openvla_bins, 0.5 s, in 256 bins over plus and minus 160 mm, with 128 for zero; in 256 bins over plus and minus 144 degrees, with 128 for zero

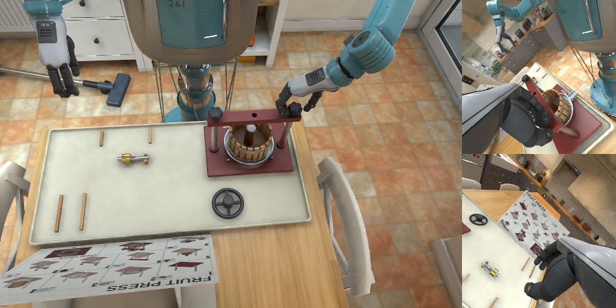R -341 -159 713, -6 48 88, 9 88 -47, 39, tips 15 20 124, 22 74 126, 4 73 125. L 163 -115 820, -5 50 87, 99 -5 9, 39, tips 15 -20 124, 21 -74 125, 4 -74 125. Base. Camera 860, 6 -48 -88

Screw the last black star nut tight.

128 128 128 128 128 128 104 128 128 128 128 128 128 128 128 128 127 128 128 131 109 94 104 128 128 128 128 128 128 128 128 128 128 128 128
